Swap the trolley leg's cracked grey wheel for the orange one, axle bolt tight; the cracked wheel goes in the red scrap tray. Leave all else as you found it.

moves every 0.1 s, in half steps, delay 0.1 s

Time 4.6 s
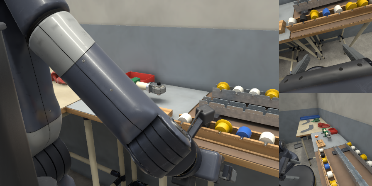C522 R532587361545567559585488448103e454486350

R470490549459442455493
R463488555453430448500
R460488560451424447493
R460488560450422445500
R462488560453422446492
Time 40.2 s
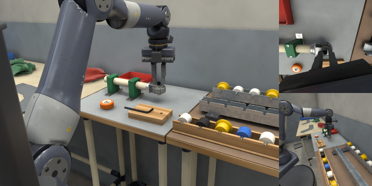C522 R516576468500600500595500470017e472500398

hold
R500498500500484500500
R500498500500456500500
R500498500502426499500
R500498500502400499500
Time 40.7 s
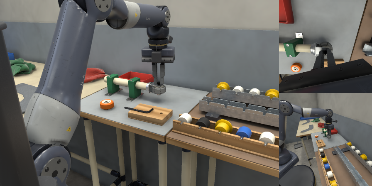C522 R516576468500600500598500481012e472500398

R500498500500386500500
R500498500500382500500
R500498500501380502500
R500498500501380502500
R498498499500382500500
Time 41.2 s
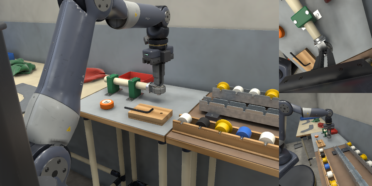C522 R516576468500600500567499574012e471500398

R498498499502382499500
R498498499501380502500
R498498499501380502500
R498498499500382500500
R499498498500380500500
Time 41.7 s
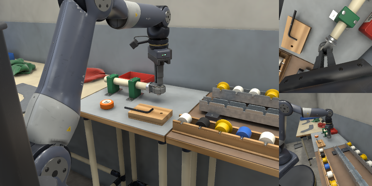C522 R516576468500600501464499593012e472500398

R499498498500380500500
R499498498500382500500
R499498498500382500500
R499498498500380500500
R499498498500380500500
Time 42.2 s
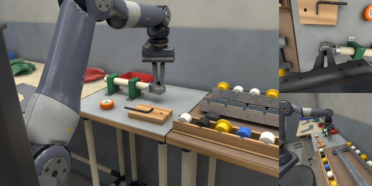C522 R516576468499600501400499499012e472500398

R499498498500382500500
R499498498500382500500
R499498498500380500500
R499498498500380500500
R499498498500380500500
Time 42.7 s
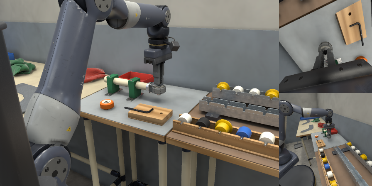C522 R516576468500600500456500410012e472500398

R499498498500382500500
R499498498500380500500
R499498498500390500500
R499498498500410500500
R499498498500440500500
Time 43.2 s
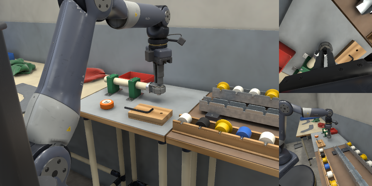C522 R516576468500600500556500417012e471500398

R499498498500474500500
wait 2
R499498498500500500500
hold
R500498500500500500510
R500498500500500500508
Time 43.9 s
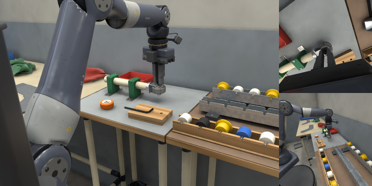C522 R516576468500600500571500430012e471500398

hold
hold
R499500498500516500500
R499500498500544500500
R499498498500574500500
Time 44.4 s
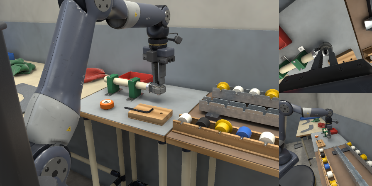C522 R516575468500600500568500426020e471500398

R499498498500600500500
R499498498500614500500
R499500498500618500500
R500500500500620500500
R500498500500620500500
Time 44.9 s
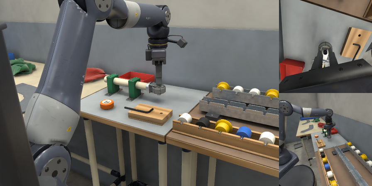C522 R516575468500600500485500401020e472500398

R499498498500618500500
R498498499500618500500
R498500499500618500500
R500500500500620500500
R500498500500620500500
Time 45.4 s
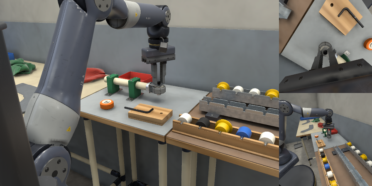C522 R515576468500600501402500480020e472500398

R500498500500618500500
R499498498500618500500
R499500498500618500500
R499498498500620500500
R500498500500618500500
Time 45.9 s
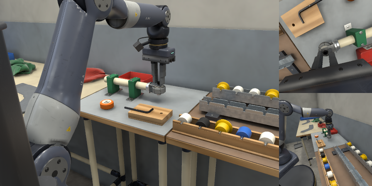C522 R516576468500600501438499579020e471500398

R500498500500618500500
R499500498500620500500
R499500498500620500500
R499498498500620500500
R500498500500620500500
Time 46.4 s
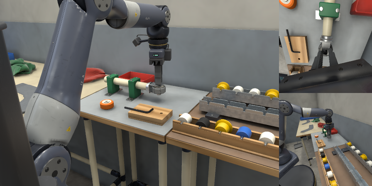C522 R516575468500600501543499590020e471500398

R500498500500618500500
R499500498500620500500
R499500498500618500500
R499498498500608500500
R499498498500588500500
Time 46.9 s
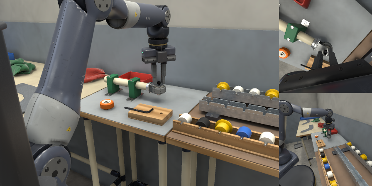C522 R516575468500600501599500513020e471500398

R499498498499560498480
R500500500499528498500
R498500501500506500500
hold
hold
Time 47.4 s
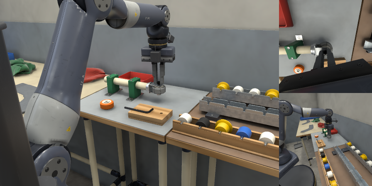C522 R516575468500600500594500467012e471500398

hold
R499500498500484500500
R499500498500456500500
R499498498500426500500
R499500498500400500500
R500500500500386500500
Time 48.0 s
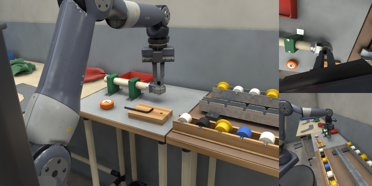C522 R516575468501600500600499507012e471500398

R500500500501382502500
R500500500501382502500
R499498498500382500500
R499498498500380500500
R499498498500380500500
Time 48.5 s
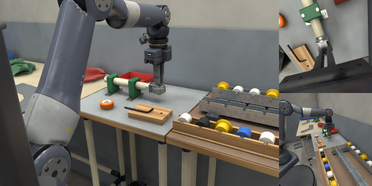C522 R516575468500600501549499587012e471500398

R499498498500380500500
R499498498500380500500
R499498498500382500500
R499498498500382500500
R499498498500380500500
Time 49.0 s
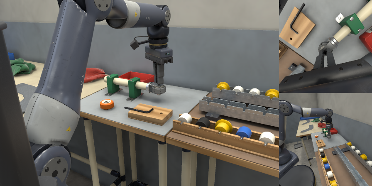C522 R516575468500600501444499583012e471500398

R499498498500380500500
R499498498500382500500
R499498498500382500500
R499498498500382500500
R499498498500380500500
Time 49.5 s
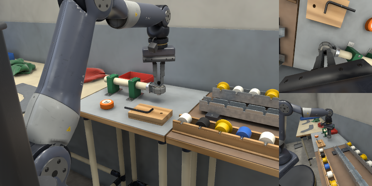C522 R516575468500600501401500488012e471500398

R499500498500380500500
R499500498500380500500
R499498498500380500500
R499498498500382500500
R499498498500382500500
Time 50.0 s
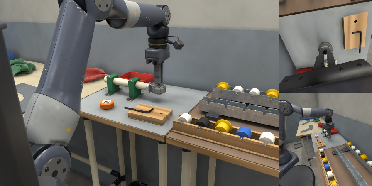C522 R516575468500600501467500405012e472500398

R499498498500380500500
R499498498500392500500
R499498498500412500500
R499498498500440500500
R499500498500472500500
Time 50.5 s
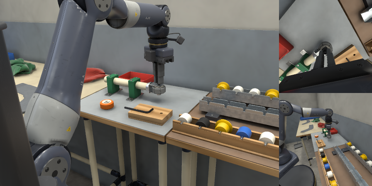C522 R516575468500600500562500422012e471500398

hold
hold
R499500498500500500510
R499500498500500500508
hold
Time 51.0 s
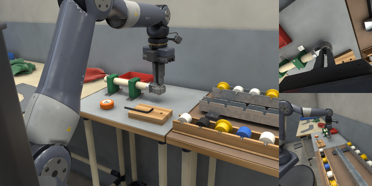C522 R516575468500600500572500430020e471500398

R500498500
R500498500500506500500
R500498500500530500500
R499498498500558500500
R499498498500586500500
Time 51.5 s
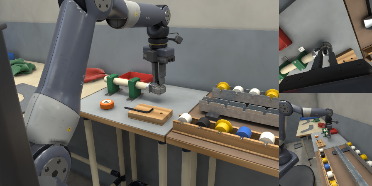C522 R516575468500600500564500424020e472500398

R499500498500608500500
R499500498500616500500
R498500499500620500500
R498498501500618500500
R500498500500614500500
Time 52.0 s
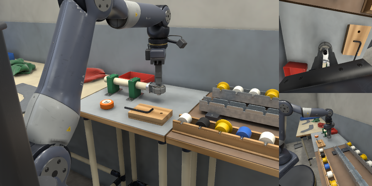C522 R516575468500600501463500407020e471500398

R500498500500598500500
R499498498500578500480
R499498498500544500500
hold
hold
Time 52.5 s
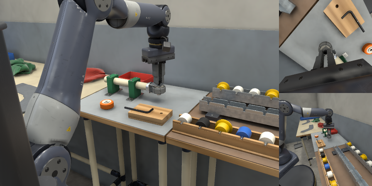C522 R516575468500600501413500450013e471500398

R499500498500494500500
R499500498500470500500
R499500498500442500500
R499500498500412500500
R499500498500392500500
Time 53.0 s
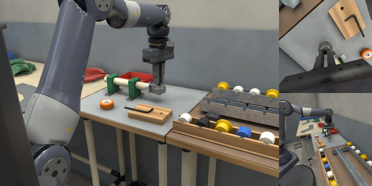C522 R516575468500600501432500427012e472500398

R499500498500384500500
R499500498500382500500
R499498498500382500500
R499498498500386500500
R499496498500402500500
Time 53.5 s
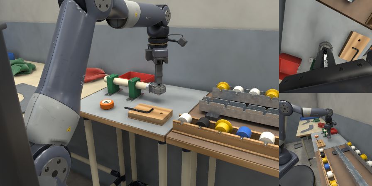C522 R516575468500600500522500402012e472500398

R500494500500424500500
R500496500500456500500
hold
hold
R499498498
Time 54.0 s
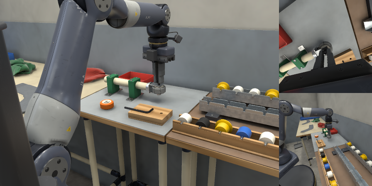C522 R516574468500600500571500430012e471500398

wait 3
R499498498
hold
hold
R499480498500502500500
R499458498
R500442500502504499500
R500442494500506500500
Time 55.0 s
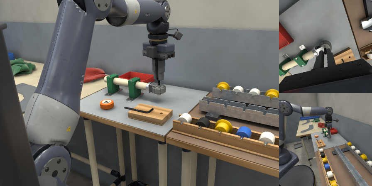C522 R516570468500600500570500429012e471500397

R499460471500510500500
R500486444500516500500
R498506416500520500500
R497516402500524500500
R496520398500524500500
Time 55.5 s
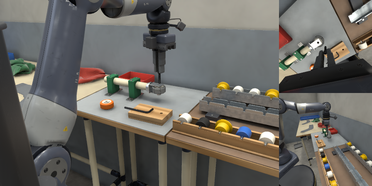C522 R515563454500600500560500420012e466492384

R497522403498522501500
R498526422498518501500
R498528447498512501500
R498530469
R499526488499502498500
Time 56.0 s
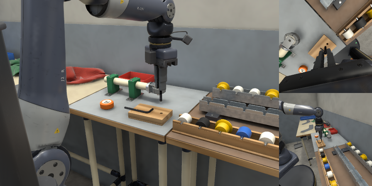C522 R515570435500600500546500411012e461489374

R499516496499502498500
R500506500
hold
hold
hold
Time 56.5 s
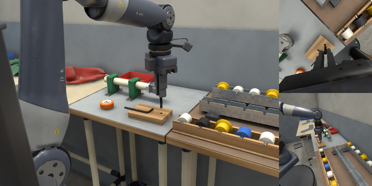C522 R515574433500600500545499410012e461489374

hold
hold
R500500500
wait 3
R500502500
R500506500
R499508502
R499510502
R500510500
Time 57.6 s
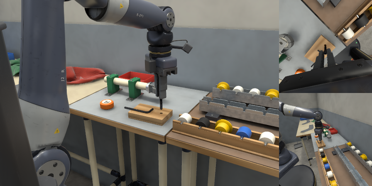C522 R515575434500600500545499410012e462489374

R500510500
R500510500
R500510500
R500508500
R500508500
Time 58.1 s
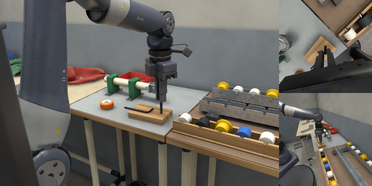C522 R515578434500600500545499410012e463489375

R499510498
R499510498
R500510500
R500510500
R500510500
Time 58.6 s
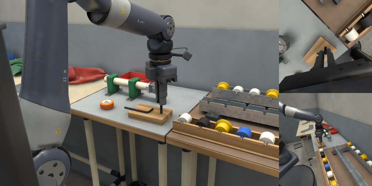C522 R515581434500600500545499410012e463489376

R500510500
R498508499
hold
hold
hold
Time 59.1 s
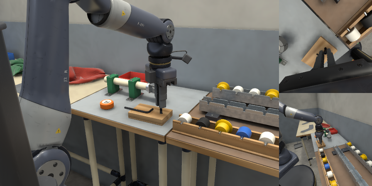C522 R515583434500600500545499410012e464490376

R500498500500500500510
hold
R500500500
hold
hold
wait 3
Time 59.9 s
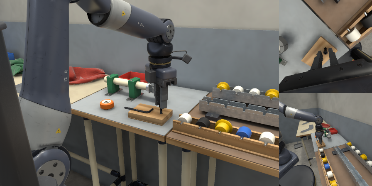C522 R515583434500600500545499410022e464490376

R500488500
R500470500501504502500
R501464504503522503503
R503474510503548505500
R504484515504574507504
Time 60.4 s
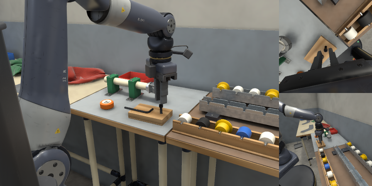C522 R515577435499600501534501406025e463489375

R505490519505590511500
R506492521506600515505
R506492521504602515500
R506492521501602518504
R506492521499602521500
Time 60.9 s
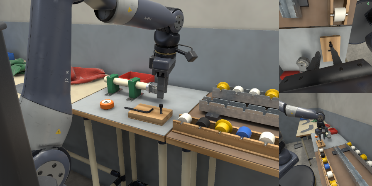C522 R516575440491599509458504409034e466490377

R506494521496602524504
R506492521494602524500
R506492521494600524504
R506492521493600527500
R506492521490600532504
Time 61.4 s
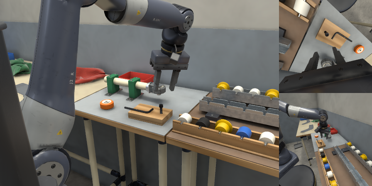C522 R518573445482597518403486482046e470492379

R506492521488600534500
R506492521486598535505
R506490521484596535500
R506490521483596538504
R506492521481594538500
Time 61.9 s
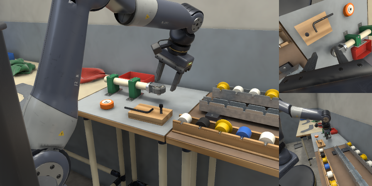C522 R520571451474592528435462566055e474494381

R506492521480594541504
R506490521478592543500
R505490519477592545504
R506490521475590548500
R502498522476582544503
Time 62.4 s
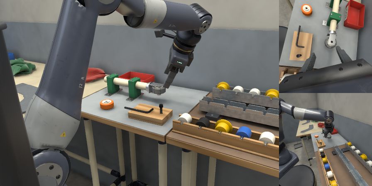C522 R521568457466587537524470592067e478496383

R496510526477570539500
R490520523485548529500
R487526520491524515500
R489520511
R495510503500502500500
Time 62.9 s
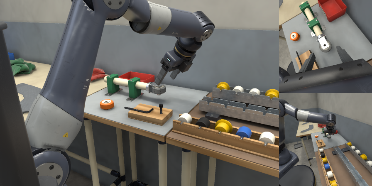C522 R520572464461582542574500568070e481499387

hold
hold
hold
R493512506500498500500
R487526514500498500495
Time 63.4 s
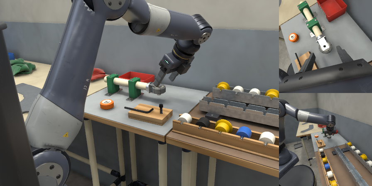C522 R520573464462582542574500567070e481499387

R484532517
R484530517500500500496
R487524514
R488520509
R493512504
